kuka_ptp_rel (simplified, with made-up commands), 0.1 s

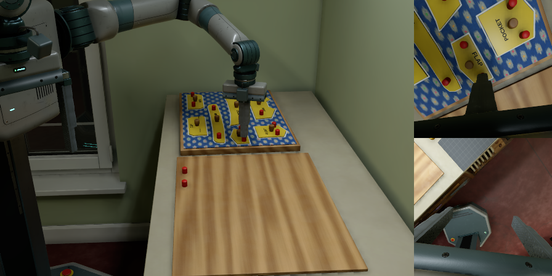R joints 110 60 -80 127 -66 105 -87, 431 -305 330, 0 0 -100, -38 -93 0, 128. L joints 103 75 -121 110 87 -72 134, 490 490 55, 0 1 -100, 99 16 0, 0. Torso joints 649. Base. Camera 990 -792 677, -40 81 -42, 90 44 -2

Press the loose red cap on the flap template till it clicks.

R: PTP_REL {A1 0.02, A2 0.07, A3 0.02, A4 0.06, A5 0.03, A6 0.00, A7 0.00}
L: PTP_REL {A1 0.77, A2 0.18, A3 0.45, A4 0.32, A5 0.45, A6 -1.27, A7 0.01}
L: GRIP(0.2)
